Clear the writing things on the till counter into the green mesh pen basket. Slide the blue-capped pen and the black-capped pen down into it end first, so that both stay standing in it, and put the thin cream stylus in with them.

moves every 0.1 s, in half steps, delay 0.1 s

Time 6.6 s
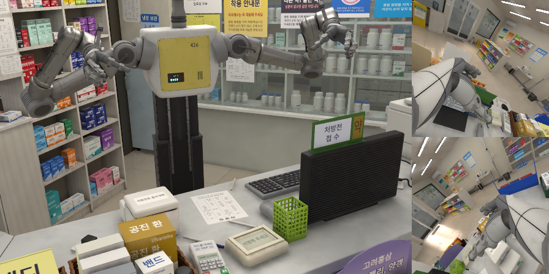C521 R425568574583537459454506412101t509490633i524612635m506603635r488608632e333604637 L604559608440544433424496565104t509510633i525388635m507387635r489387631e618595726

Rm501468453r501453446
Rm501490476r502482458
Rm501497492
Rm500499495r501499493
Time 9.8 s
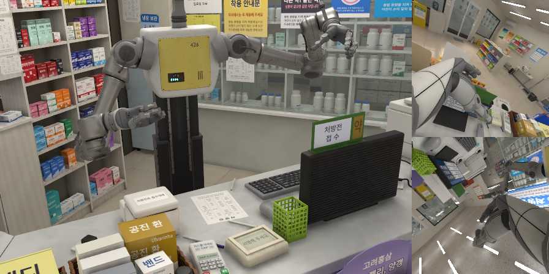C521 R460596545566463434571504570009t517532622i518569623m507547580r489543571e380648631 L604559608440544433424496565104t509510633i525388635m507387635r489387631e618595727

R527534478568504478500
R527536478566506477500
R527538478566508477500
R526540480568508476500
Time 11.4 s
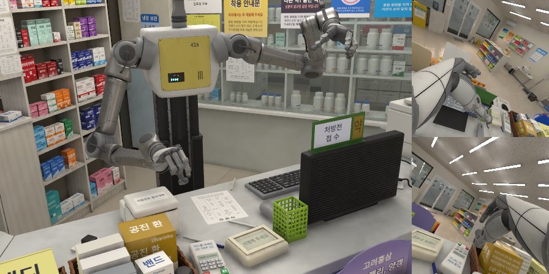C521 R482643528544564437519424437009t517532622i518569623m507547580r489543571e392652632 L604559608440544433424496565104t509510633i525388635m507387635r489387631e618595727

R516562486556546497500e594504477
R513558488555548501500e604498472
R512558491556548505500e592482452
R508558495554550509500e573464429
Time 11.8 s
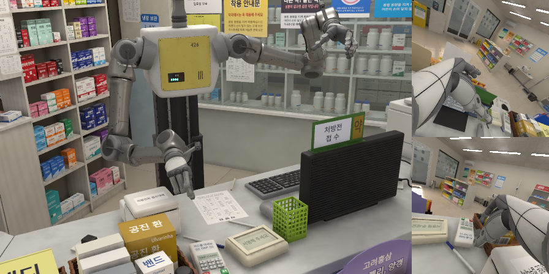C521 R485658525531584455491455411009t517532622i518569623m507547580r489543571e409653628 L604559608440544433424496565104t509510633i525388635m507387635r489387631e618595727

R504554495550550514500e562450416
R502552494543544516500e556448422
R502548494532534516500e555454441
R501530498519520513500
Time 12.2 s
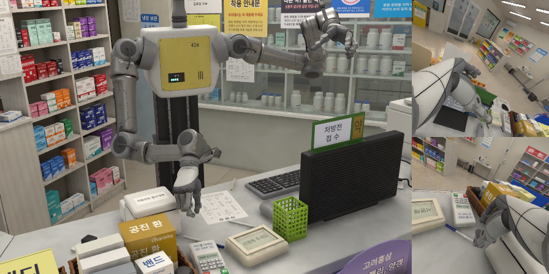C521 R486671525513597480462486409009t517532622i518569623m507547580r489543571e422645614 L604559608440544433424496565104t509510633i525388635m507387635r489387631e618595727

R497508501
hold
hold
hold
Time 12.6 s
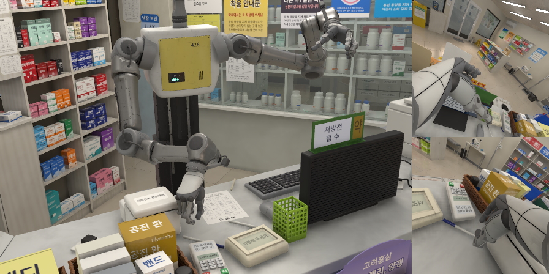C521 R486675525506599487454491412009t517532622i518569623m507547580r489543571e426642610 L605559608440544433424496565104t509510633i525388635m507387635r489387631e618595727

hold
hold
hold
hold
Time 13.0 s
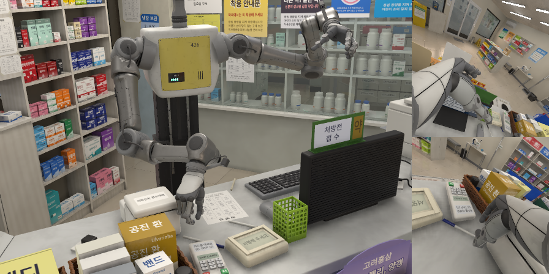C521 R486675525506599487454491411009t517532622i518569623m507547580r489543571e426642610 L605559608440544433424496565104t509510633i525388635m507387635r489387631e618595727

R487522502511500504500
R477550498520502509500
R482564498518502509500
R492560499511500504500
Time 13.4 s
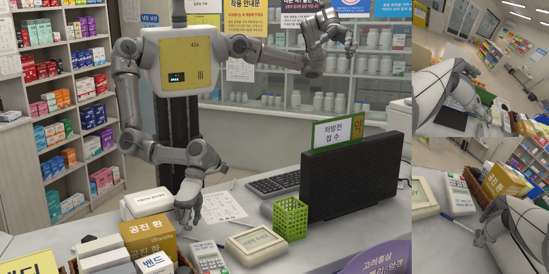C521 R483682525501600496454497411009t517532622i518569623m507547580r489543571e428641609 L604559608440544433424496565104t509510633i525388635m507387635r489387631e618595727

R497544501506500502500
R497528501
R497512503
hold
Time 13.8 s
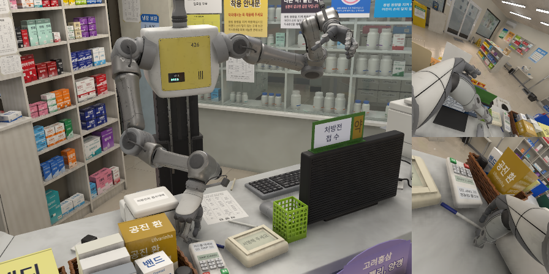C521 R483691525500600500454500411009t517532622i518569623m507547580r489543571e430641610 L604559608440544433424496565104t509510633i525388635m507387635r489387631e618595727

hold
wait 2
R497500501
R497502501
R497504501
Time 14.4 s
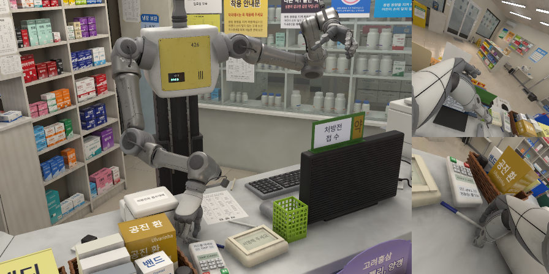C521 R483691525500600500454500411009t517532622i518569623m507547580r489543571e430641610 L604559608440544433424496565104t509510633i525388635m507387635r489387631e618595727

R499504502
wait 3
Ri499500501
hold
hold
Rt500503500i500498501
R497502501t501504500i501496501
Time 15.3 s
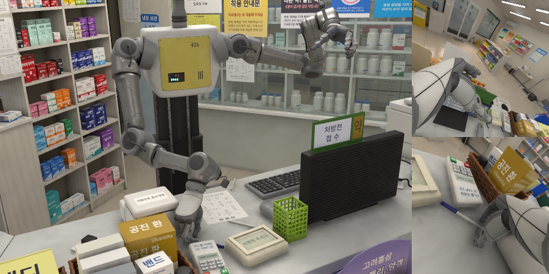C521 R483692525500600499454499411009t517532622i518569623m507547580r489543571e430641610 L604559608440544433424496565104t509510633i525388635m507387635r489387631e618595727

Rt501505500
R499502504t501505500i501495500
Rt501504500i500495500
Rt501505500
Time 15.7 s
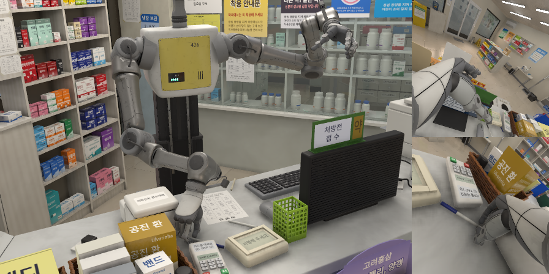C521 R483691525500600500454500411001t518538622i519564623m507547580r489543571e430641610 L604559608440544433424496565104t509510633i525388635m507387635r489387631e618595727

Rt501504500i500496500
Rt500504500i500496500
Rt500501500i500499500
Rt500503499i500497499m500501499r500501498
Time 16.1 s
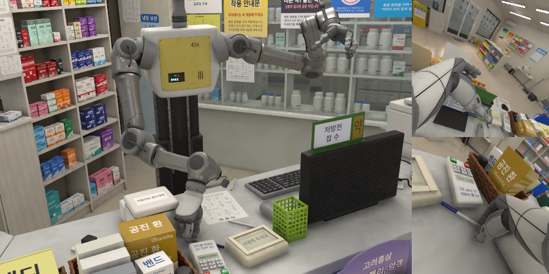C521 R483691525500600500454500411000t518542623i519561624m507546580r489543571e430641610 L604559608440544433424496565104t509510633i525388635m507387635r489387631e618595727

Rt501504498i501496498m500500497r500500497
Rt501505498i501495498m500500496r500500497
Rr500500497
Rm500500497r500500497
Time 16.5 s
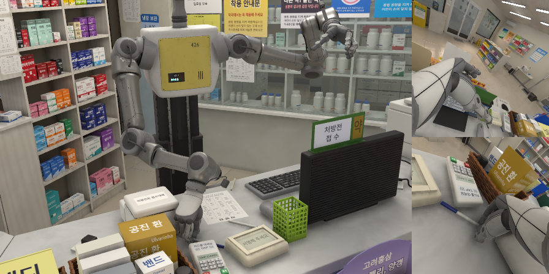C521 R483692525500600500454500411000t518542622i519561623m507547576r489543568e430641610 L604559608440544433424496565104t509510633i525388635m507387635r489387631e618595727

Rm500500497r500500497
Rm500500497r500500497
Rm500500497r500501497
R497496501
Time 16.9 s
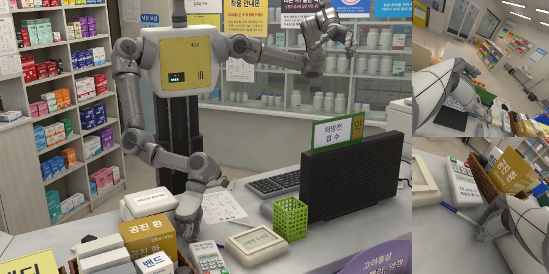C521 R483692525500600500454500411000t518542622i519561623m507547572r489544564e430641610 L604559608440544433424496565104t509510633i525388635m507387635r489387631e618595727

R497488501m500501498r500501498
R497480501
R497476501m500501498r500502499
R499464502497496501500
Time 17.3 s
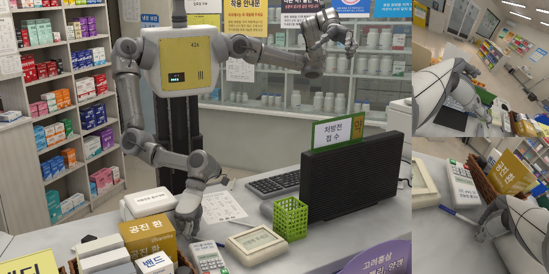C521 R483689525500600500454500411000t518542622i519560623m507548570r489545562e430641610 L604559608440544433424496565104t509510633i525388635m507387635r489387631e618595727

R501444503497490503500
R508426503490478509500
R518412502484464515500
R528412504478454520500e471484475
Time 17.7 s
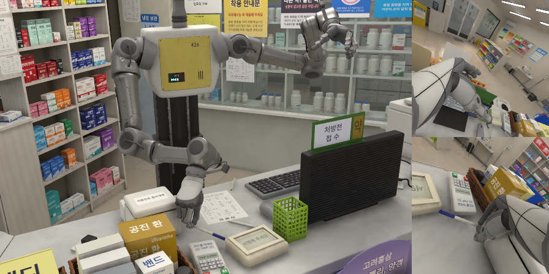C521 R485674525494600492469491405000t518542622i519560623m507548569r489546562e427640608 L604559608440544433424496565104t509510633i525388635m507387635r489387631e618595727

R533420503477452522500e470480472
R535432504477450522500e472480473
R537438503478450520500e473478473
R539444504478450520500e473476473
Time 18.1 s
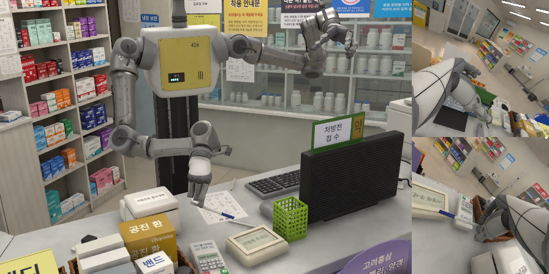C521 R491661525486596474501474403000t518542622i519560623m507548569r489546562e422637604 L604559608440544433424496565104t509510633i525388635m507387635r489387631e618595727

R539450504478450520500e473474473
R541454504476450519500e474472471
R542458502476450519500
R542458500478450520500
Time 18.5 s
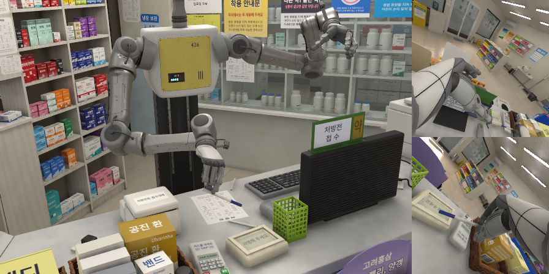C521 R500650524484587453539462416000t518542622i519560623m507548569r489546562e416632598 L604559608440544433424496565104t509510633i525388635m507387635r489387631e618595727

R544462501478450520500
R546464502478448520500
R546466502478448520500
R549466501476450519500e487450465
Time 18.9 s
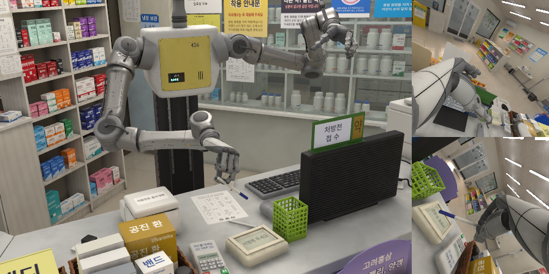C521 R511642524492576435571459443000t518542622i519560623m507548569r489546562e412625592 L604559608440544433424496565104t509510633i525388635m507387635r489387631e618595727

R551468499476450519500
R554470498478448520500
R556472497478448520500
R563474497478450520500
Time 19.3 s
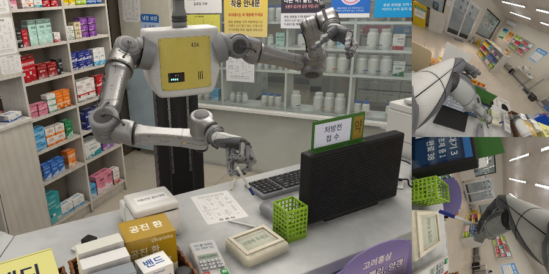C521 R524635523509562422593467484000t518542622i519560623m507548569r489546562e410612583 L604559608440544433424496565104t509510633i525388635m507387635r489387631e618595727

R572474496478450520500
R583478494481452518500
R598484493483456517500
R599494496487468512500
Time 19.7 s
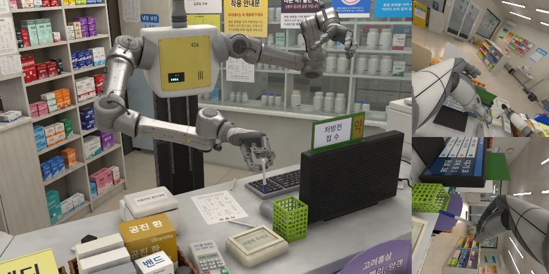C521 R540631522526553419596479517000t518542622i519560623m507548569r489546562e416603579 L604559608440544433424496565104t509510633i525388635m507387635r489387631e618595727

R584504497494484506500
R556510499
R523504500
hold
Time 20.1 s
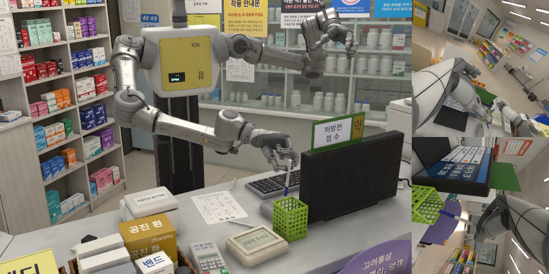C521 R556632521532551420595485528000t518542622i519560623m507548569r489546562e432598578 L605559608440544433424496565104t509510633i525388635m507387635r489387631e618595727

L493496502
R496498501501500498500
hold
R499498502
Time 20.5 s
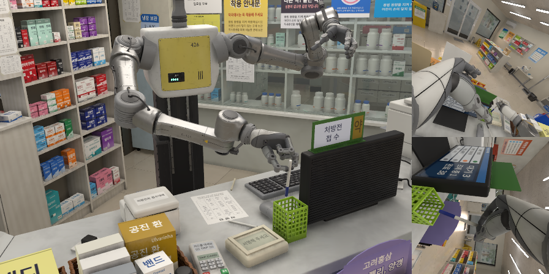C521 R556632521532551420595484528000t518542622i519560623m507548569r489546562e433599579 L604559608440544433424496565104t509510633i525388635m507387635r489387631e618595727

hold
hold
R497496503
hold
R497496503
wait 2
R501506492495498496500
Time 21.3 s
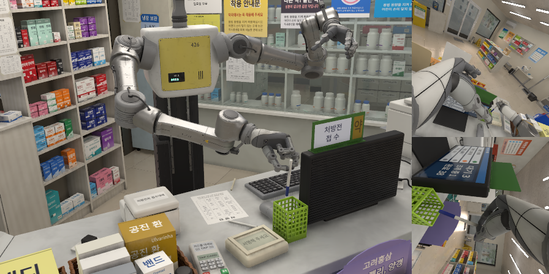C521 R556632521532551420595484528000t518542622i519560623m507548569r489546562e433599579 L604559608440544433424496565104t509510633i525388635m507387635r489387631e618595727

R505518485492494493500
R500546494486490491500
R492566505484490490500
R488580510486494491500
